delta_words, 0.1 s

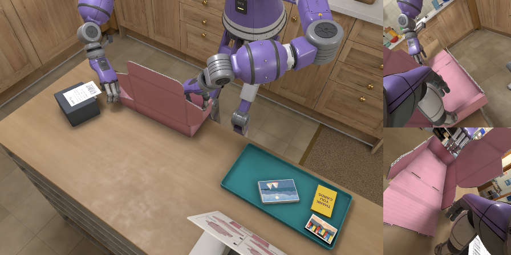R -310 829 814, -18 97 -15, 67 1 -75, 62, tips 15 8 125, 21 86 126, 4 85 125, -12 87 122. L 16 769 702, 9 99 -5, 84 -10 -53, 44, tips 14 -17 124, 21 -77 126, 4 -77 126, -13 -77 122. Base. Camera 864, 0 79 62, 100 0 0

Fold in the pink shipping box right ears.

R right 3 down 16 away 2 tipaway 1 cw 2 tipleft 3 close 1t500500500i500499500m500501500r500500500 L left 26 down 12 away 27 tipaway 2 cw 3 tipleft 3 open 18t501509500i500491500m500492500r500491500
